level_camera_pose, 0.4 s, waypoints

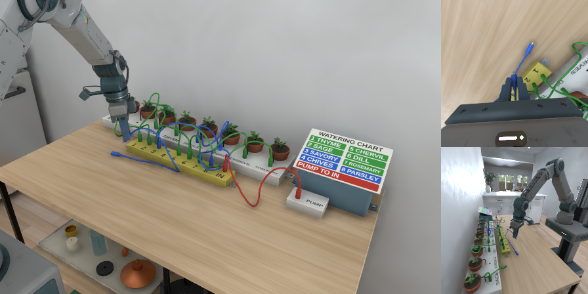R -266 523 946, 12 99 4, -19 -1 98, 12. Base. Camera 625, 2 51 86, 100 -4 0
R434631486512599504481499598012 B500500500

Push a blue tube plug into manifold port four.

R444628483534591525442499582000
